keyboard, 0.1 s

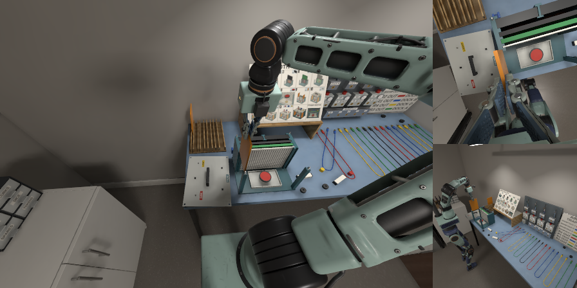R 110 380 383, 0 99 10, 100 0 7, 5. Base. Head -5 49. Camera 728, 0 75 66, 100 0 0

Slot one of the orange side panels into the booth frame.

> f13 s1 x5
